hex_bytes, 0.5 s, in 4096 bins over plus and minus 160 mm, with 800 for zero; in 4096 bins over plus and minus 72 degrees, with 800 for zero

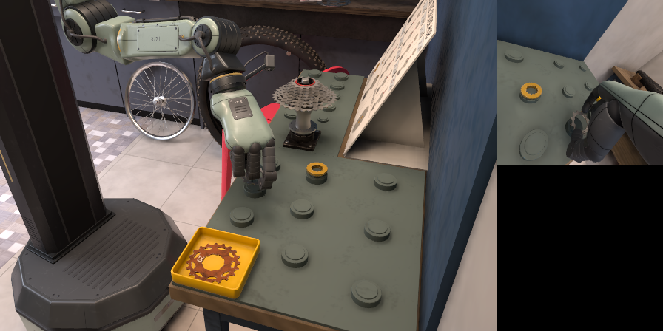R 0 499 671, 1 100 -3, 34 -3 -94, 24, tips 23 26 129, 22 86 130, 8 53 77, -13 50 69. Camera 530, -1 57 82, 100 3 0

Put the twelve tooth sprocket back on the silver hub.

82080E317800800800EAD8008008008008008007FA80D7F5800800800
